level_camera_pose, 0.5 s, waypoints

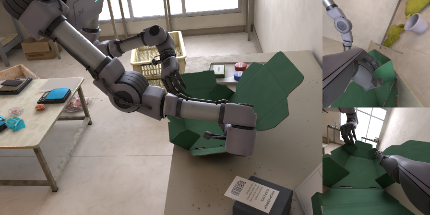R 119 667 803, -22 88 42, 37 -33 87, 27, tips 56 104 75, 30 140 101, 5 151 106, -20 145 97, -44 120 88. L -13 630 1061, 43 84 -34, 33 20 92, 24, tips 15 -27 124, 22 -65 125, 5 -67 125, -12 -66 122, -32 -67 109. Base. Camera 1512, -7 54 84, 99 13 0
R530667451478588542537467587027t500500500i500500500m500500500r500500500l500500500 L497657515543584466533520592024t500500500i500500500m500500500r500500500l500500500 B500500500

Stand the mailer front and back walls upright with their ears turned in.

R530668451477588541532467589027t501500500i501503496m500503496l500502497 L496659514543584467530521593012t500494500i500508500m500507500r501510500l502510500
